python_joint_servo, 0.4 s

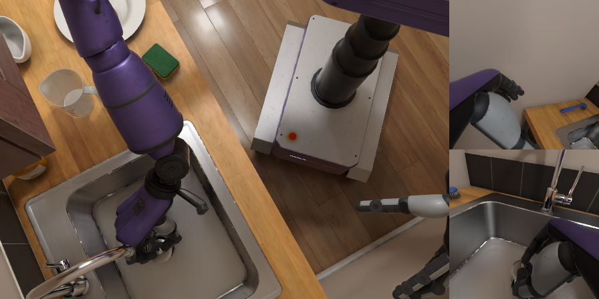R joints -57 137 28 108 -149 44 -26, 878 -445 74, 35 31 -88, 73 -68 5, 4, tips 29 60 195, 31 101 198, 11 79 109, -17 75 98, -39 73 89. L joints 46 12 -36 137 4 -110 100, 712 67 354, 48 -63 -61, -79 -61 1, 168, tips 26 18 216, 37 -182 218, 7 -183 219, -22 -184 213, -49 -181 180. Torso joints 396. Camera 807 -279 1311, -21 -6 -98, -29 96 0
right.servo_j([-0.987, 2.394, 0.487, 1.891, -2.608, 0.769, -0.447])
right.gripper.move(0.004)
right.move_thumb(0.029, 0.060, 0.195)
right.move_index(0.031, 0.101, 0.198)
right.move_middle(0.011, 0.079, 0.109)
right.move_ring(-0.017, 0.075, 0.098)
right.move_little(-0.039, 0.073, 0.089)
left.servo_j([0.811, 0.201, -0.625, 2.386, 0.075, -1.923, 1.743])
left.gripper.move(0.168)
left.move_thumb(0.026, 0.018, 0.216)
left.move_index(0.037, -0.182, 0.218)
left.move_middle(0.007, -0.183, 0.219)
left.move_ring(-0.022, -0.184, 0.213)
left.move_little(-0.049, -0.181, 0.180)
torso.move(0.396)

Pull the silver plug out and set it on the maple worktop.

right.servo_j([-0.940, 2.377, 0.472, 1.930, -2.590, 0.778, -0.463])
right.gripper.move(0.000)
right.move_thumb(0.030, 0.066, 0.193)
right.move_index(0.032, 0.095, 0.195)
right.move_middle(0.011, 0.078, 0.110)
right.move_ring(-0.018, 0.075, 0.097)
right.move_little(-0.038, 0.073, 0.089)
left.servo_j([0.811, 0.201, -0.625, 2.387, 0.075, -1.924, 1.743])
